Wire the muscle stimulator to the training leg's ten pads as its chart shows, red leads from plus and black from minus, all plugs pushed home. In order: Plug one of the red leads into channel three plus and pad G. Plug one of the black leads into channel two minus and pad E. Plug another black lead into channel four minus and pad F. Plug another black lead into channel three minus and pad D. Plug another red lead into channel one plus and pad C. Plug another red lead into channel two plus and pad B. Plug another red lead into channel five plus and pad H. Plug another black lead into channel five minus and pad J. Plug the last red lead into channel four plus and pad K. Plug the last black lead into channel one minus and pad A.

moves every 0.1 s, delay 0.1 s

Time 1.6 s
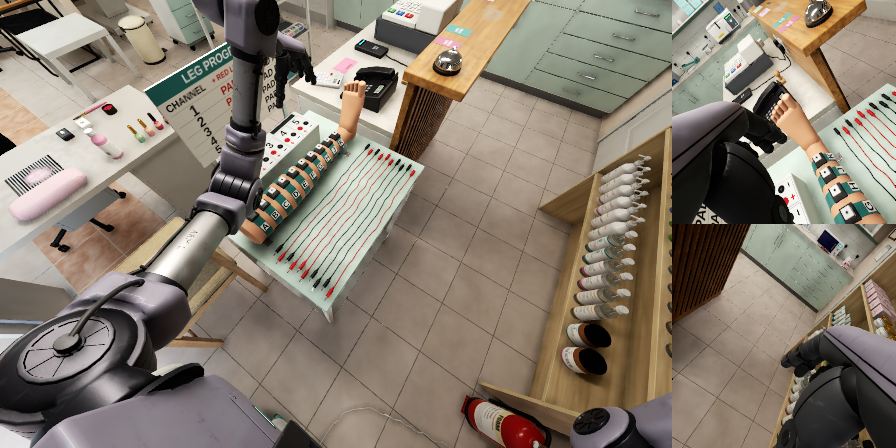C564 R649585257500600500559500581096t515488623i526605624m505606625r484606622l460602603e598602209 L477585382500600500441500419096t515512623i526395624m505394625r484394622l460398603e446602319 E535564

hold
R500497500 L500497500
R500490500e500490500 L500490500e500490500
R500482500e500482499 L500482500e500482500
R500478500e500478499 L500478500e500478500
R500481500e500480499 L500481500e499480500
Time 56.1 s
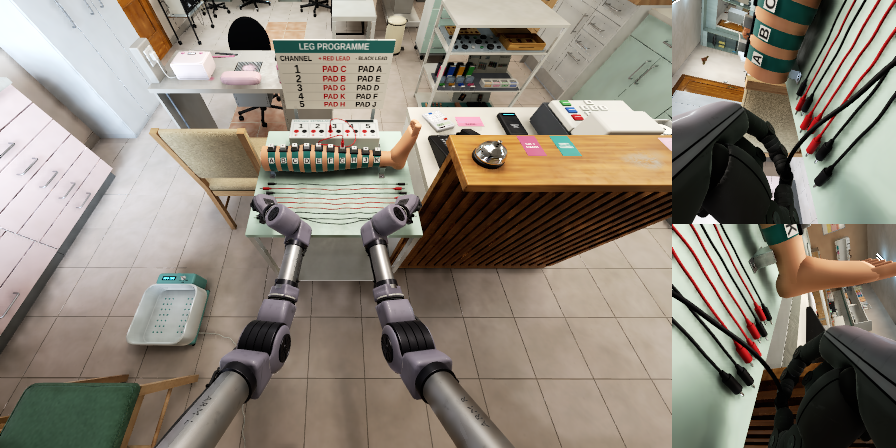C560 R568671359558582501515487598000t515535608i522556610m505545563r488543556l472540551e537636255 L432671361442581503513513402000t515465608i522444609m505455563r488457556l472461551e461636255 E500560

R493459507497497518500t501508496i499492495 L507459514497503482500i499509495
R492457505497497519500 L508457515498502482500t502491496
R492456503497498519500t502509496i499491495 L508457514498502481500
R492455502497498519500 L509455515497503481500
R492453502498497519500 L508454516497503481500
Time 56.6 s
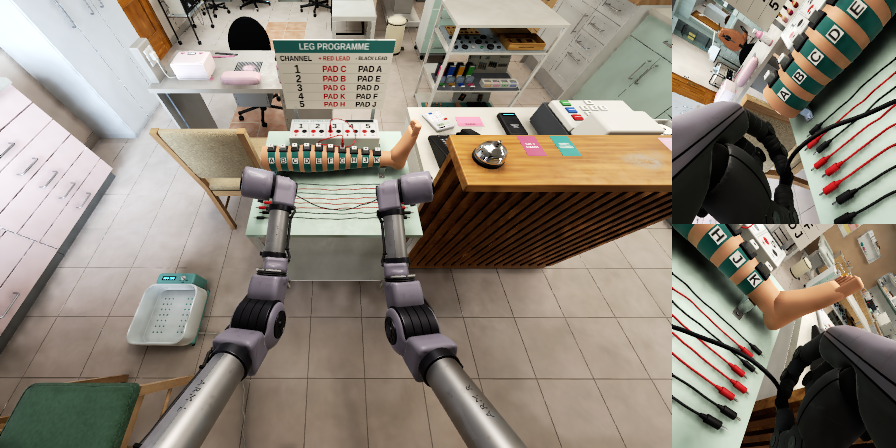C560 R563652363530595501513495599000t515535608i522556609m505545563r488543556l472540551e539630263 L437652367469595502511505401000t515465608i522444609m505455563r488457556l472460551e458627267 E500560

R493454501498498518500 L508455516497502481500
R492455501497498518500 L508456515498502481500
R493457501497498518500 L508456516498503482500
R494461501497498516500 L507462514498502484500
R495468501498499514500 L505468511498501487500
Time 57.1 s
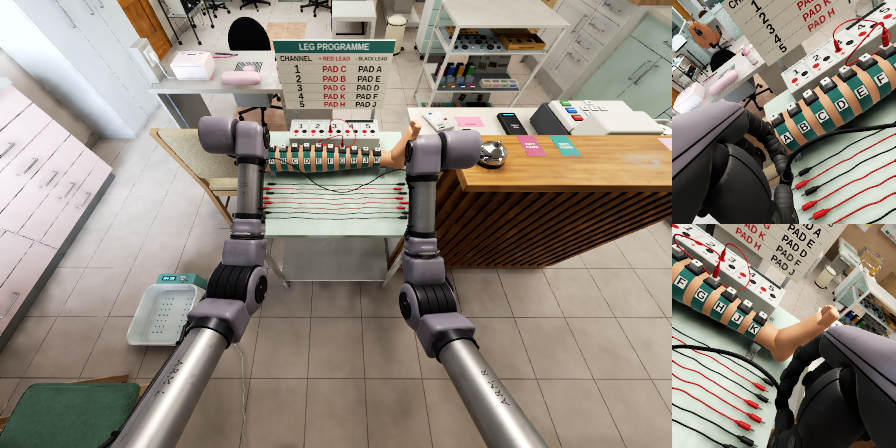C560 R556626363495600498507503600000t515535608i522556610m505545563r488543556l472540551e546619273 L444626376506600497506497400000t515465608i522444609m505455563r488457556l472460551e450610280 E500560

R496478501499499510500 L504478508499501491500
R499490500499499505500 L502489504500501495500t502493497i499507496
R500497500499500502500t502506498i500494497 Lt502496499i500505498
Rt502504499i500496498 Lt502497499i500504498
Rm500500501r500500501l500500501 Lm500500501r500500501l500500501
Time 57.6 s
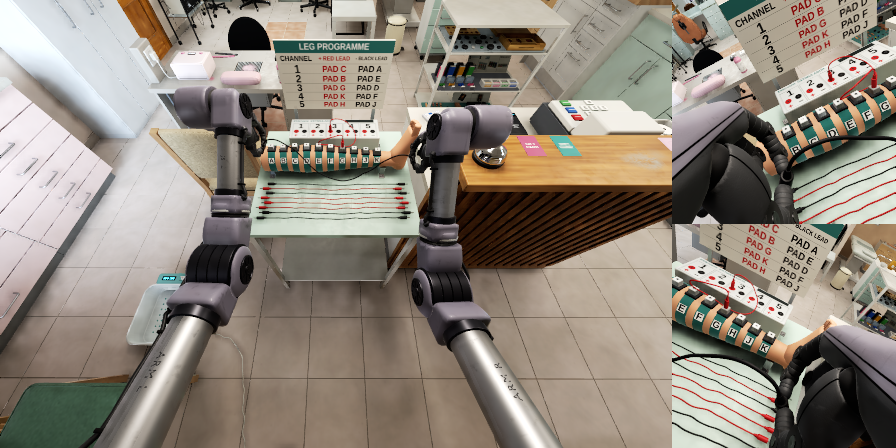C560 R554616363481598495504506600000t515535608i522556610m505545563r488543556l472540551e551614277 L446616380520598495503494400000t515465608i522444609m505455563r488457556l472460551e446600285 E500560

hold
hold
L500501500
R500501501
hold
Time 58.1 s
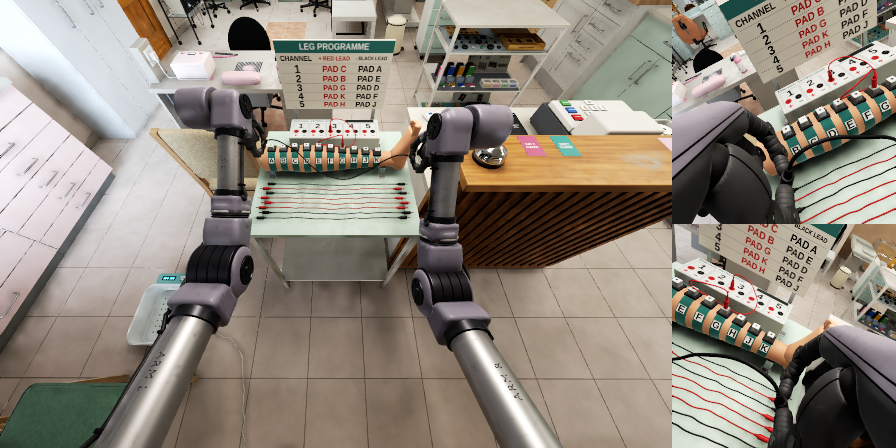C560 R554615363480598495505506600000t516535608i522556610m505545564r488543556l472540552e551614277 L446616380520598495503495400001t516465608i522444610m505455564r488457557l472460552e446601285 E500560

hold
hold
B504501500
B511503500
B521506500
B531509500
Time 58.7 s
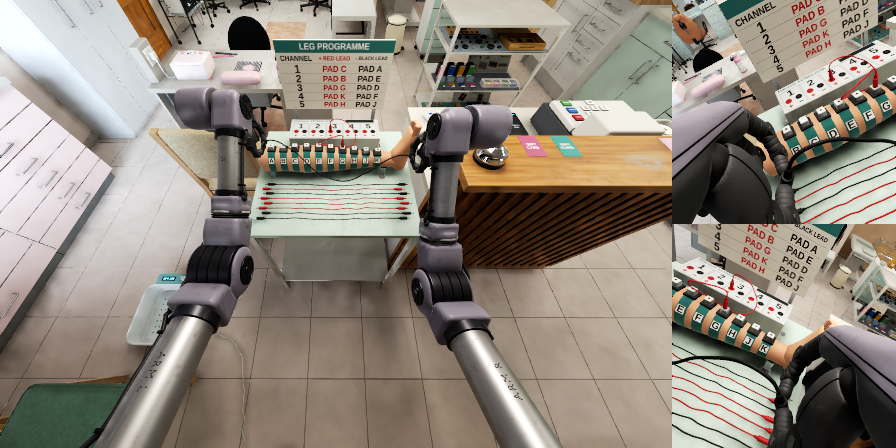C560 R556616364480598495504506600000t516535608i522556610m505545564r488543556l472540552e553614277 L447617379520598495504494400001t516465608i522444610m505455564r488457557l472460552e449601284 E500560

B541512500
R500499501 L500499501 B548515500
B554516500
B560518500
B564519500
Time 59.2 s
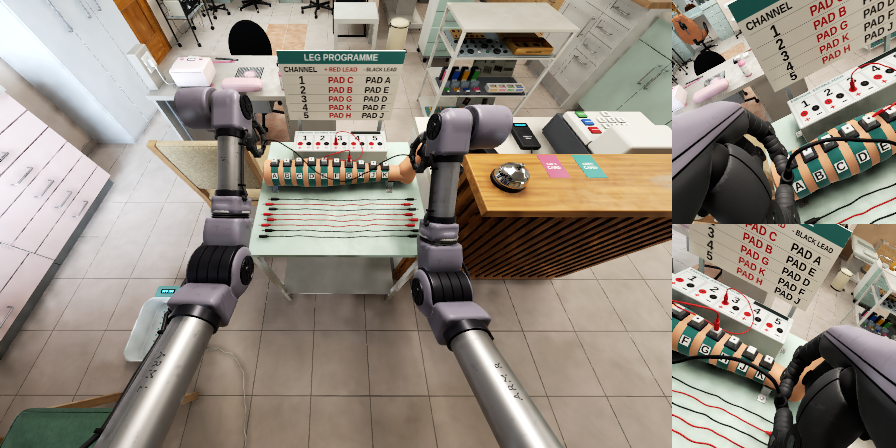C560 R551619366480598495504506600000t516535608i522556610m505545564r488543556l472540552e549616280 L443619382520598495504494400001t516465608i522444610m505455564r488457557l472460552e444603287 E500560

B566520500
B567520500
B566520499
B564519499
B559517500
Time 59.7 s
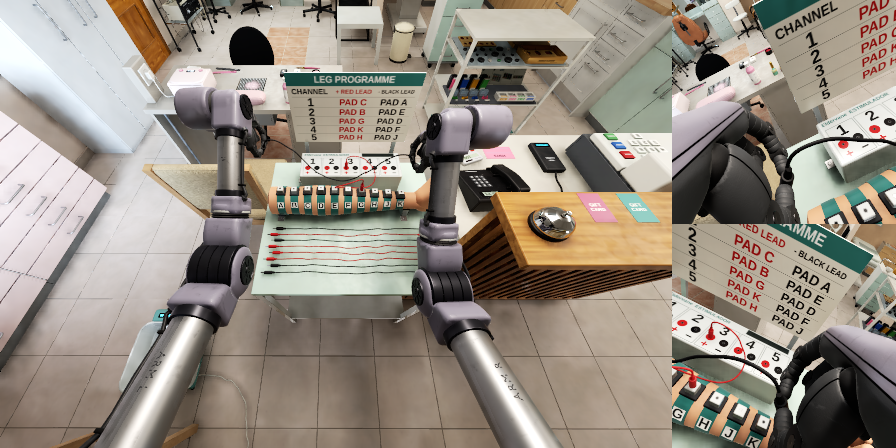C560 R554616368480598495504506600000t516535608i522556610m505545564r488543556l472540552e551614281 L446616383520598495504494400001t516465608i522444610m505455564r488457557l472460552e447601288 E500560

B554516500
B548514500
B539512500
B531509500
B521506500
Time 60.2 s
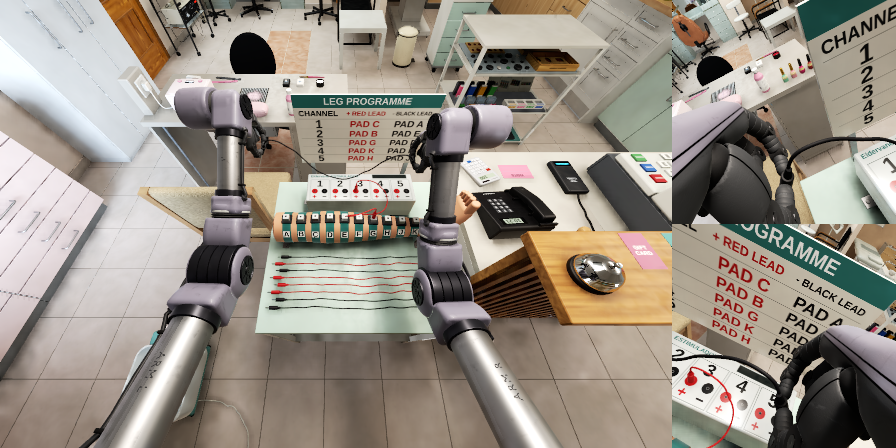C560 R553617365480598495504506600000t516535608i522556610m505545564r488543556l472540552e551615278 L445617380520598495504494400001t516465608i522444610m505455564r488457557l472460552e446602285 E500560

B510503500
hold
hold
hold
hold
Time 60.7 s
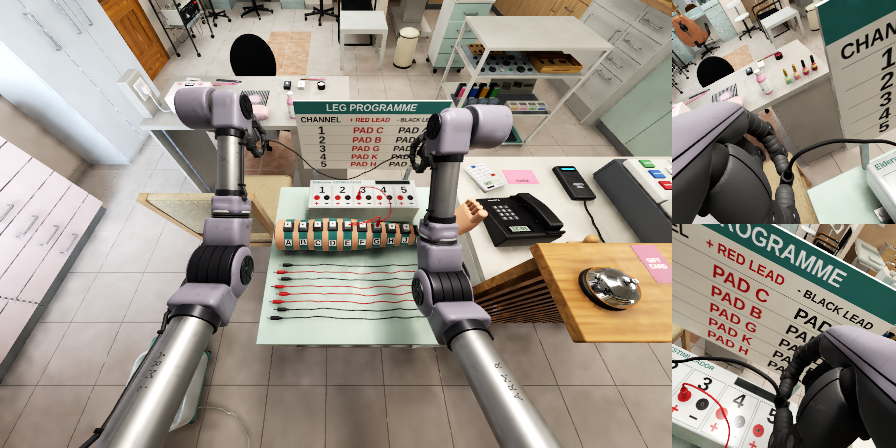C560 R554615366480598495504506600000t516535608i522556610m505545564r488543556l472540552e551612279 L446615381520598495504494400001t516465608i522444610m505455564r488457557l472460552e447599286 E500560

hold
hold
hold
hold
hold
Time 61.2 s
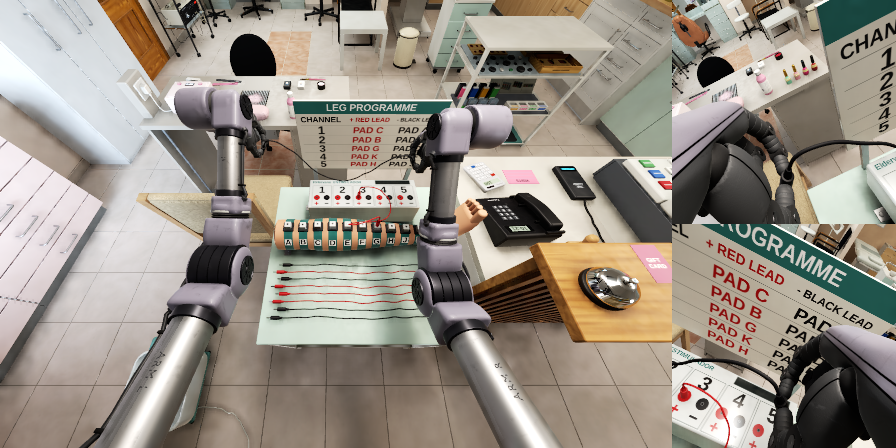C560 R554614366480598495504506600000t516535608i522556610m505545564r488543556l472540552e551612279 L446615381520598495504495400001t516465608i522444610m505455564r488457557l472460552e447599286 E500560

hold
R496503496499500503500t500505498i499495497m500500501r500500501l500499501 L510504499500500497500t500495498i500505497m500501501r500501501
R492507491498499507500t501508496i500492495 L522508498500501495500t500492497i499508495
R489511486497499511500t501509496i499491495m500500499l500500499 L532513497500501492500t501491496i499509494r500500499
R486513483497499514500r500500499 L540515497500501490500i499510494m500499499
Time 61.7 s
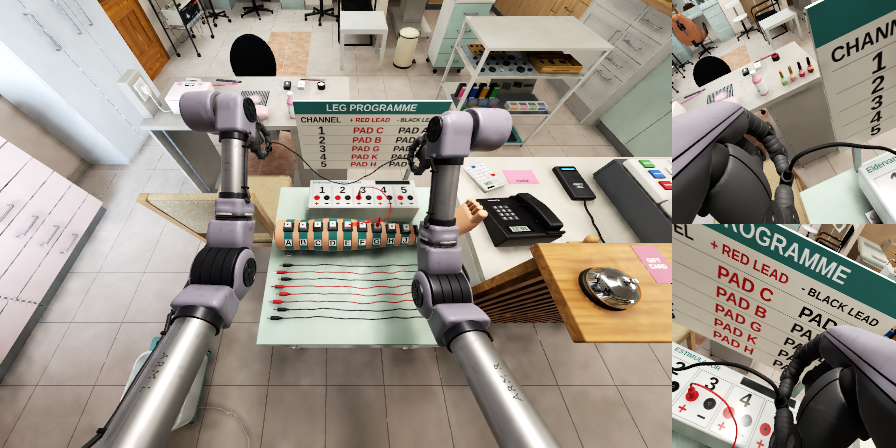C560 R553615365477597494504507600000t515535608i522556610m505545564r488543557l472540552e552614278 L449616381522597495503494400000t515465608i522444609m505455564r488458557l472460552e449601285 E500560

R483515482497498516500t502509496 L545518496500502488500
R482516481496498517500t502511495i499489493 L549519496500502488500l500500499
R484515482496498515500t503513494i499487492 L550520496500501487500t502491496m500500499
R487512485497499513500t503515492i499485490 L550520496500501487500
R489509488498499510500t504517491i499483488 L550521496500502487500
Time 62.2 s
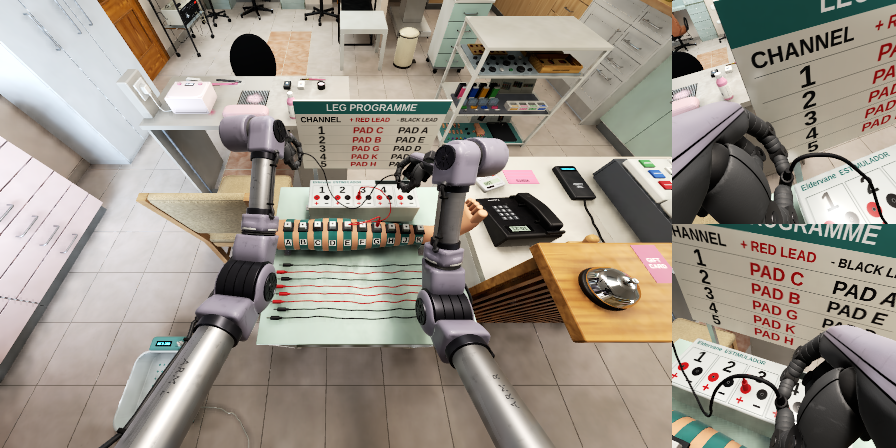C560 R544622355453588488499513599000t514536608i522556610m505545563r488543556l472540551e556624271 L472624379540591494499494400000t514465608i522444609m505455563r488457556l472460551e458608281 E500560

R493506492498499507500t504519490i498482487 L548521496500502488500t502490496i499511494
R496504496499499504500t504515493i499485490m500500499r500501499 L548524496500502489500t502491496i499510494
Rt503510496i499489494m500501499l500501499 L546528496500501490500t503489495i499511493
R500500500500500501500t503509496i499490494 L538533497500500493500
R500500500 L529537497500500495500t503488495i499512492
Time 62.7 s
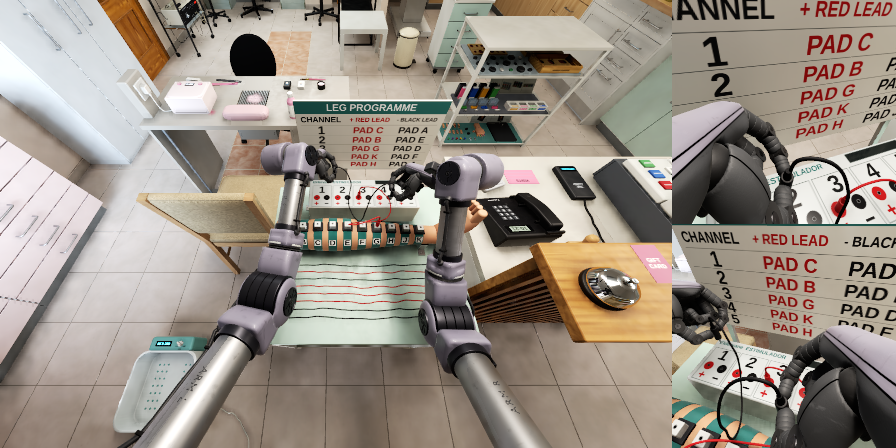C560 R539626351442580485495515599000t514536608i522556610m505545562r488543556l472540551e558628267 L501637377560579492495494400000t514465608i522444610m505455563r488457556l472460551e467612276 E500560

L518535498t503485493i499514490
L509531499t504483492i499516489
L504522500t504482490i499517487
L501514500t504483491i499517488
L500507500t503488494i499513491m500500499r500499499
